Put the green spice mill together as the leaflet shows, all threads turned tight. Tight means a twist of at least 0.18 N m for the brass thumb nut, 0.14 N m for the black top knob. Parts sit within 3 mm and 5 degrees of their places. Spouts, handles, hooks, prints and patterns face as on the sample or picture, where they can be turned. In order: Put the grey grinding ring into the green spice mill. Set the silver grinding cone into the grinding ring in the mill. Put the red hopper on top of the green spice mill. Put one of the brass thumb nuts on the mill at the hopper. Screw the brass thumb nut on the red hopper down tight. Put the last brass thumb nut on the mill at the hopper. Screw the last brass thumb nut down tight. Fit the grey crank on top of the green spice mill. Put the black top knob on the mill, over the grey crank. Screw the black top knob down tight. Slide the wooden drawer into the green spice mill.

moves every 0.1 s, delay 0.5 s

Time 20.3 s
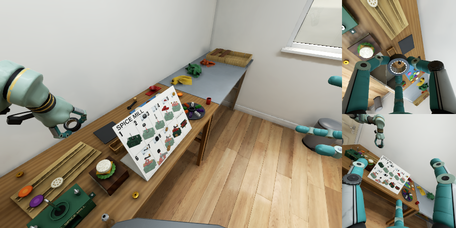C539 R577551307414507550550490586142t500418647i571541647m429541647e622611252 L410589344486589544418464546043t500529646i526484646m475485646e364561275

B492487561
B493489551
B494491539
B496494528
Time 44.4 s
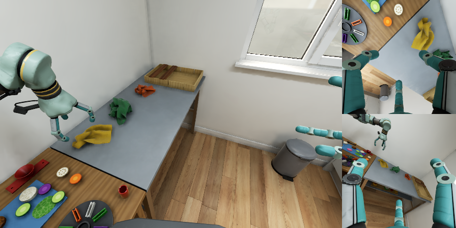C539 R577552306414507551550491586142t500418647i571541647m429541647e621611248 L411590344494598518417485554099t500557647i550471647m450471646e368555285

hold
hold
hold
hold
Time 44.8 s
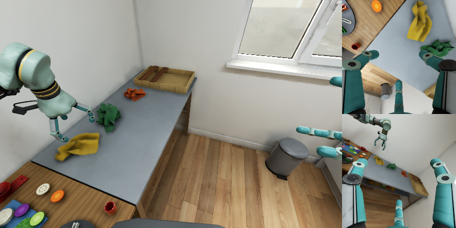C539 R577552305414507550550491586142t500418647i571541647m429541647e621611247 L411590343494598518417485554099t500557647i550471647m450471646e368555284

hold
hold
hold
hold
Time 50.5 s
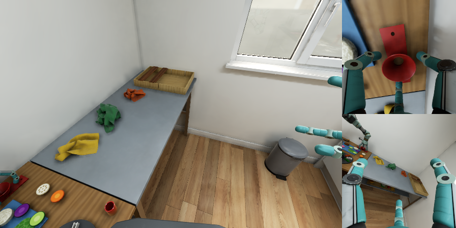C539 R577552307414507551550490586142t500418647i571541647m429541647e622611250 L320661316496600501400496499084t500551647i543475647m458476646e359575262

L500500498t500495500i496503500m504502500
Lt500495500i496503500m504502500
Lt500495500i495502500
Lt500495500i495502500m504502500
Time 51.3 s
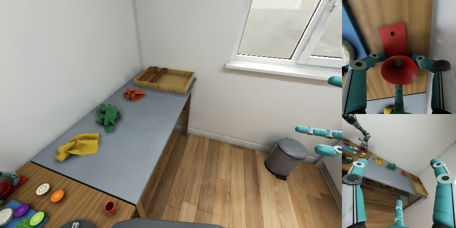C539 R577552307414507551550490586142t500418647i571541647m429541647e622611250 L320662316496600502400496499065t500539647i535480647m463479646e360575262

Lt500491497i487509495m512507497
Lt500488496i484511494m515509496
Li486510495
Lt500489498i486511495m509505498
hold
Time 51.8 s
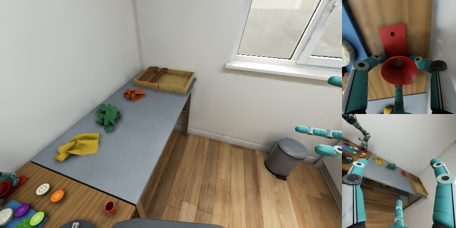C539 R577552307414507551550490586142t500418647i571541647m429541647e622611250 L320662316496600502400496499058t500535647i531481647m466480646e360575262

hold
Lt500490497
hold
L501497499501500500500
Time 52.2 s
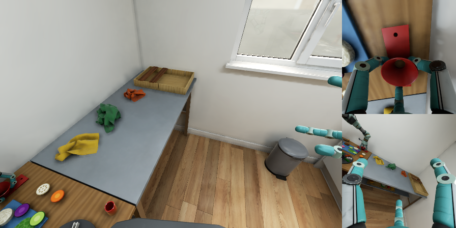C539 R577552307414507551550490586142t500418647i571541647m429541647e622611250 L320662316496600501400496499044t500530645i525482646m475485644e360575262

L503486499501501501500i488513494m507506497
L505474499502502503500
L511464503506505509500i490507496m508507497
L519461507509509514500i490506496m508508497
L532458515510513513500
L543454522506516507500i491506496m508508496
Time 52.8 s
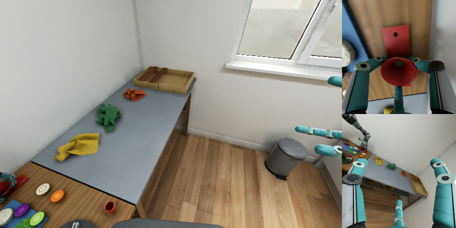C539 R577552307414507551550490586142t500418647i571541647m429541647e622611250 L320662316496600501400496499043t500529646i524482646m475484645e359575262

L553453529502518502500
L558456532499519501500
L561464534498520501500
L564470535499520500500
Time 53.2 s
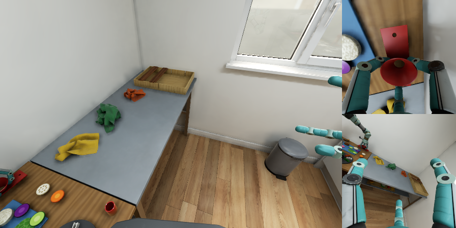C539 R577551307414507551550490586142t500418647i571541647m429541647e623611249 L323651318485599509401485505041t500528645i522485645m475485645e355562251

L566475535499520500500i491505497m509508496e508517531
L567476535499520500500
L567477536499521500500
L567478537500521500500
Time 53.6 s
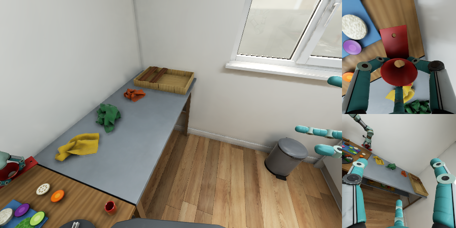C539 R577552307414507551550490586142t500418647i571541647m429541647e622611250 L338638326483598514405480523041t500528645i522484645m474485645e355559251

L567478536500521500500
L567478536500520501500i492505497m509509496
L567478536500520501500
L567478536500519501500
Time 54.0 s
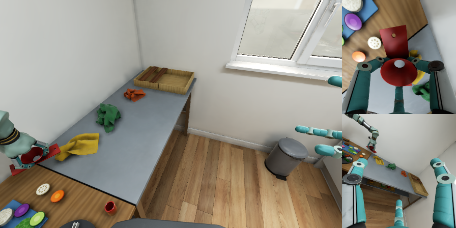C539 R577552307414507551550490586142t500418647i571541647m429541647e622611249 L363628340487598517414480548041t500528645i522484645m474485645e358566263

L565478535500518500500
L561479533501517500500
L553482528501515500500
L543485522501512500500
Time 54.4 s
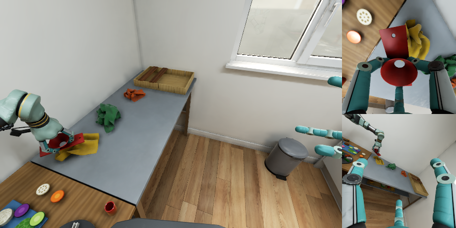C539 R577552307414507551550490586142t500418647i571541647m429541647e622612249 L386621353491598519429480568040t500528645i521484645m474486645e366569279

L529489514500507500500
Li493504497m510509495
L504497501500501500500
hold
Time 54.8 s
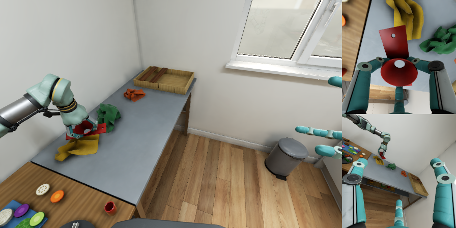C539 R577552306414507551550490586142t500418647i571541647m429541647e622612249 L408614366494598521446480581040t500528645i521484645m474486645e377569295

hold
hold
L500498499
Li494504498m511510495
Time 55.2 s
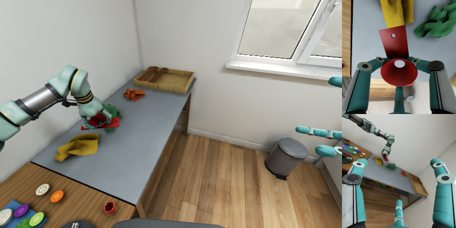C539 R577552306414507551550490586142t500418647i571541647m429541647e622612249 L418611371496598521453479586040t500528645i521484645m473486645e381567301

L499498499
hold
hold
hold
hold
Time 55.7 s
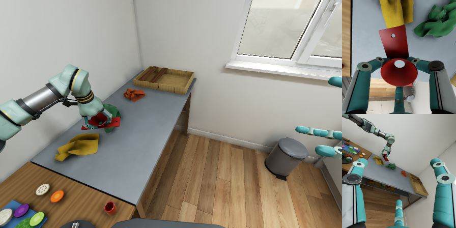C539 R577552306414507551550490586142t500418647i571541647m429541647e622612249 L418611371496598521453479586040t500528645i521484645m473486645e382567301

Lt499491497i495503498m512510494 B498499506
B492498520
B484495539
Lm511509495 B477493555
B473491563
L500496495 B473491563
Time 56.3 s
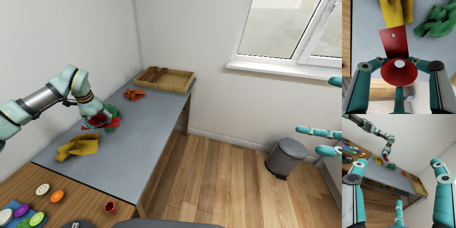C539 R577552306414507551550490586142t500418647i571541647m429541647e622612249 L418611371496598521453479586040t500528645i521484645m473486645e381567300

B477492555
B483495541
B492498522
B496500514
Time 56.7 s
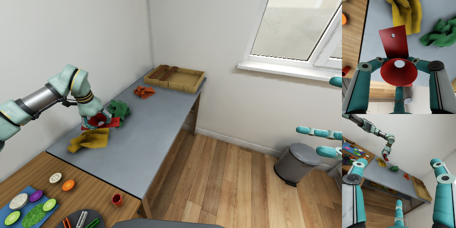C539 R577552305414507550550490586142t500418647i571541647m429541647e621611249 L418611370496598521453480586040t500527645i522483645m474486645e380567294

B493503522
B486505542
B481507557
B478507564
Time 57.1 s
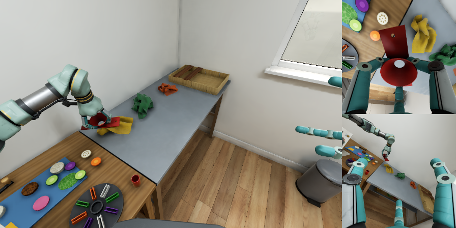C539 R577552307414507551550490586142t500418647i571541647m429541647e622612252 L418611372496598522453479586040t500527645i522483645m474486645e382568302

B478507562
B481506553
B488505537
B495502519
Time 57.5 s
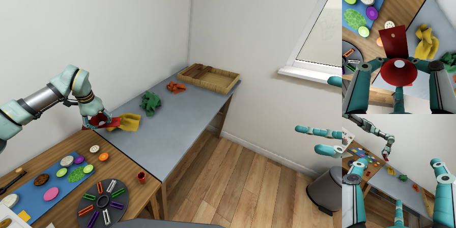C539 R577552306414507550550491586142t500418647i571541647m429541647e619611248 L417612370495598521453480586040t500527645i522483645m474486645e377567294

B498503514
B495507526
B491513545
B488516559
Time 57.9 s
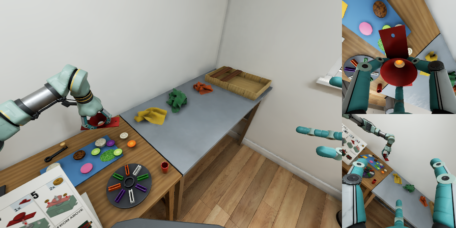C539 R577551306414507551550490586142t500418647i571541647m429541647e623612251 L418611371496598522453479586040t500527645i522483645m474486645e382567301

B487518564
B487518561
B489515550
R506501501 B493509533
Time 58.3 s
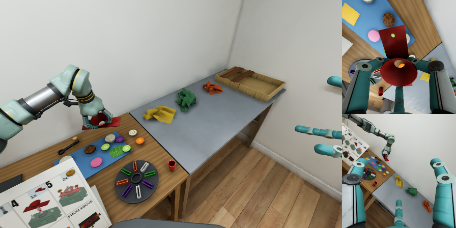C539 R577553306414507550550491586142t500418647i571541647m429541647e618611249 L417611371495598521453480586040t500527645i522483645m474486645e377567296

B497504516
B500505515
B500510530
B500517550
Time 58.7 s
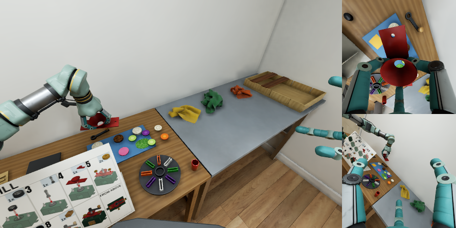C539 R577551306414508551550490586142t500418647i571541647m429541647e623612251 L418611371496598521453479586040t500527645i522483645m474486645e381567299

B499522562
B499525565
B499523560
B499518547
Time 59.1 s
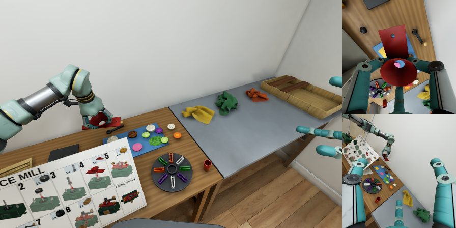C539 R577552307414507551550491586142t500418647i571541647m429541647e619612251 L418611371496598521453479586040t500527645i522483645m474486645e379567300

B499510529
B499505514
B500505517
B499511534
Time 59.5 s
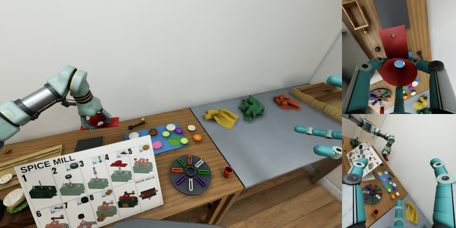C539 R576551306414508550550490586142t500418647i571541647m429541647e621611251 L417612371496598521453480586040t500527645i522483645m474486645e379567297

B498517553
B497521563
B498522564
B498520558
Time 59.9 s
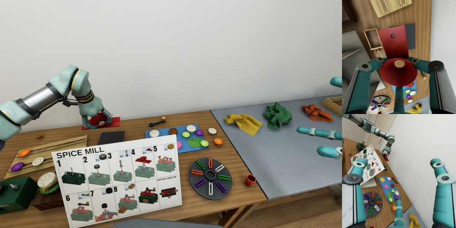C539 R578552306414507551550490586142t500418647i571541647m429541647e622612250 L419611371496598521453479586040t500527645i522483645m474486645e382567300

B498516544
B499508525
B500504513
B500506519
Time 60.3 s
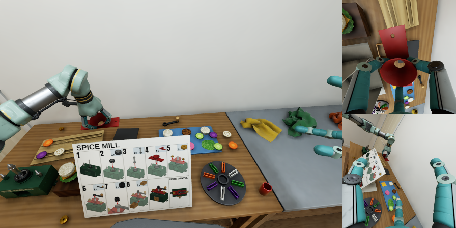C539 R576552306414507550550490586142t500418647i571541647m429541647e619611252 L416611371496598521453480586040t500527645i522483645m474486645e377567297

B499513538
B499518555
B500522564
B500523564
